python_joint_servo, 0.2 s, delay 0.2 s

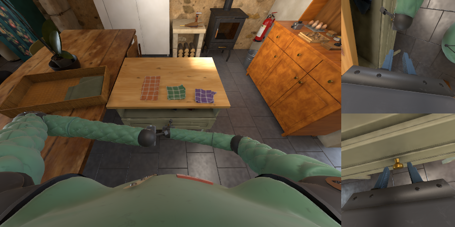R joints 33 21 -86 81 -10 -60 91, 674 18 476, 67 0 -74, 0 -100 0, 49. L joints 52 46 -102 138 14 -87 8, 453 108 779, 48 -3 -87, -88 0 -48, 26. Torso joints 734. Base. Head 0 55. Camera 133 2 1482, 57 0 -82, 0 -100 0
right.servo_j([0.570, 0.362, -1.501, 1.422, -0.170, -1.050, 1.590])
right.gripper.move(0.049)
left.servo_j([0.910, 0.808, -1.783, 2.414, 0.237, -1.525, 0.145])
left.gripper.move(0.026)
torso.move(0.734)
base.move(0.000, 0.000, 0.000)
head.move(0.001, 0.959)

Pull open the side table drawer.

right.servo_j([0.569, 0.350, -1.497, 1.388, -0.175, -1.028, 1.592])
